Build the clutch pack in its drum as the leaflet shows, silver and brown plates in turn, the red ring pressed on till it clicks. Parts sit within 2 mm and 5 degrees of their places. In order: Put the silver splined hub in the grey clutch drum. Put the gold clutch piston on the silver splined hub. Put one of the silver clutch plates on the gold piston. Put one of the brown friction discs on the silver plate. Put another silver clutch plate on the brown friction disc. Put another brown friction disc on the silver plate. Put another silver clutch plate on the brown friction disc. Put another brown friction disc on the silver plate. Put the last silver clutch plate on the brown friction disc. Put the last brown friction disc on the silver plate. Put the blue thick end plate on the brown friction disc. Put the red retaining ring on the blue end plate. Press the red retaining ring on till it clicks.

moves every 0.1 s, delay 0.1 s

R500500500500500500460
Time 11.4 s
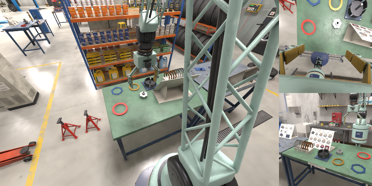C545 R507624400500600500592500539176e528451325

R500503502500500500460
R500507506500500500460
R500516514
R500525522500500500460
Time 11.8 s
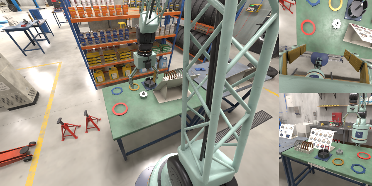C545 R507628403500600500592500539152e527453330

R499533529500500500460
R499537532501500500460
R500538533501500500460
R500539533502500500461
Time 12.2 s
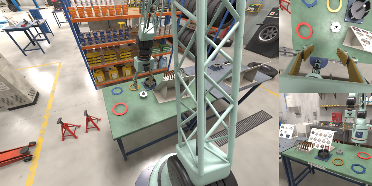C545 R507643416500600498592500539094e524464349

R500539534
R500539534
R500539534
R500539534
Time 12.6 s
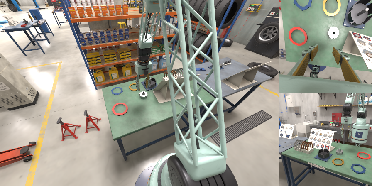C545 R507660431500600498592500539070e521478367

R500538534
R500537534
R499533532
R499528528
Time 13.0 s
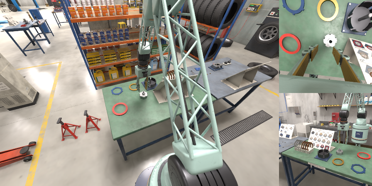C545 R507676445500600498592500539070e520494382

R500520522
R500512514
R500505507
R500501503
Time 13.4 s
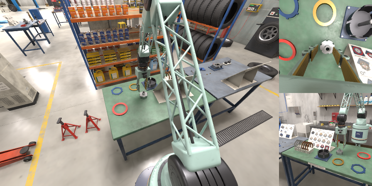C545 R507682452500600499592500539070e519500388

hold
hold
R500500499
R502502499500502500500
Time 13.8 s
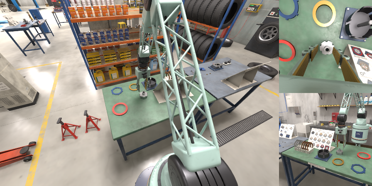C545 R507682452500600500592500539070e520500388

R505506498500503500500
R508512497500503500500
R509517496500503500500
R507519497
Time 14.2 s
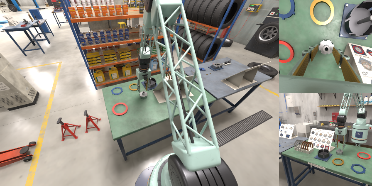C545 R509687451500600500594500534070e521502390

R503520498500501500500
R500515500
R499509500500500500460
R500504500500500500460
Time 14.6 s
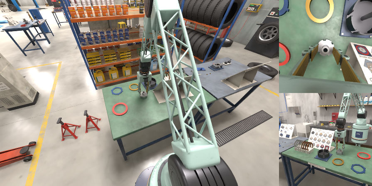C545 R510694451500600500594500533069e521507393

R500503500501500500460
R500502500501500500465
R500500499500500500500
hold
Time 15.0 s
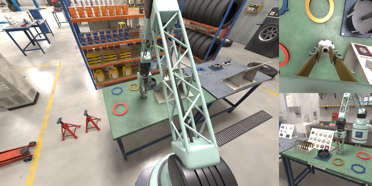C545 R510694451500600500594500533033e521507393

hold
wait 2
R500494501
R501487502
R505476509500498500500
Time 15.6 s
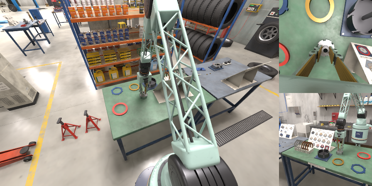C545 R510693451500600500594500533033e521506392

R509466517500495500500
R512461525500493500500
R514462530501492500500
R517466535501492500500
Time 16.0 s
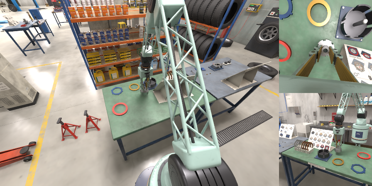C545 R514680459500600499591500541033e526500389

R518470537501493500500
R519475539502493500500
R520479541502492500500
R521482542502492500500
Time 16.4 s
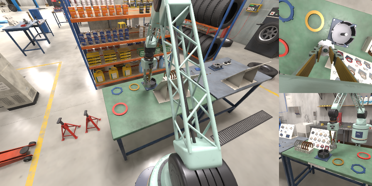C545 R522668475500600498586501552033e532503392

R521487541502493500500
R518496536503494500500
R514503528503496500500
R509507518
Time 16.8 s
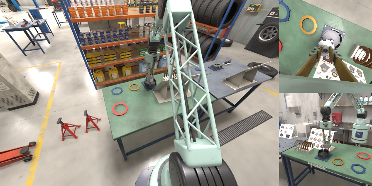C545 R530664492499600498580502560033e537512398

R505506509
hold
R499499500
hold
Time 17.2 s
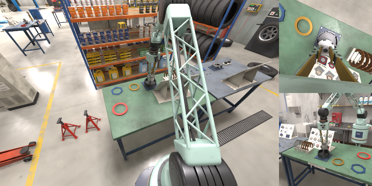C545 R532667495500600500580500561033e538513399

R500498500
hold
R500500504500499500500
R499502509
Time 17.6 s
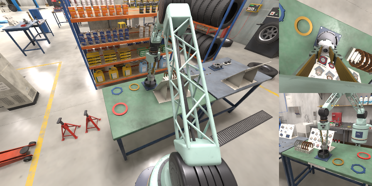C545 R532667496500600500579500561033e538514400

R499504511499499499500
R499505510
R499507507
R500508502
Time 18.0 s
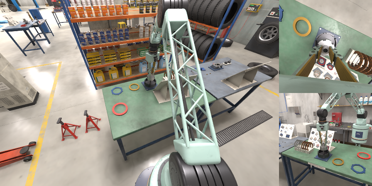C545 R532669500501600498579500562033e537520403

R500513499
R500519499
R500525500
R500527500
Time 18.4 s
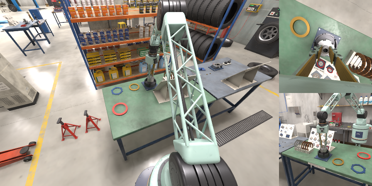C545 R532677500501600499579500562033e537524406

R500523500
R500516500
R500508500
R500507500500500500521
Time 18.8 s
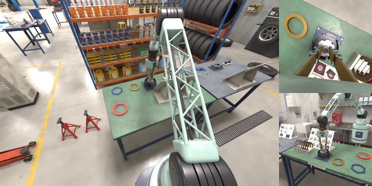C545 R532687500501600499579500562033e536530408

hold
hold
hold
hold
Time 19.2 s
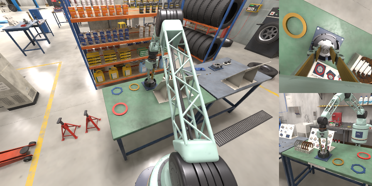C545 R532688500501600499579500562054e536530409

hold
hold
hold
R500494500
R500485500500498500500
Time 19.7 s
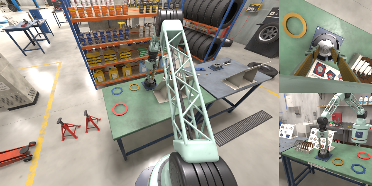C545 R532687500501600499579500562054e536530408

R500470500500496500500
R501458500500495500500
R500449500500495500500
R500446499500494500500
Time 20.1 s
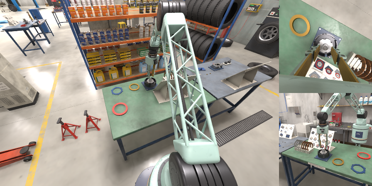C545 R532670500501600500574499567054e537519403

R499446500499494500500
R496447499499494500540
R482456496498493500540
R466468492498492500540
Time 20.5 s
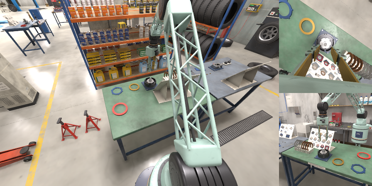C545 R528648499500600501567499574063e535507395

R453484491499493500540
R448497489499493500540
R448508488499492500540
R450517489499491500540
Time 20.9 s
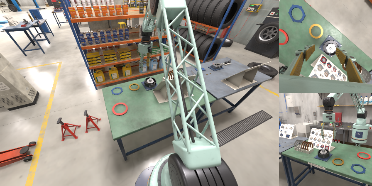C545 R508645495501600500558499581113e524504392

R456528490500491501536
R462537492500491501500
R471545493500492501500
R478550495500492501500
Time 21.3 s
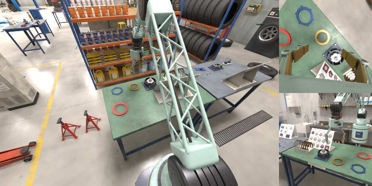C545 R491660491502600500547500588149e513511395

R484552496500493502500
R489553498501494502500
R493554498501494502500
R494553498501494501500
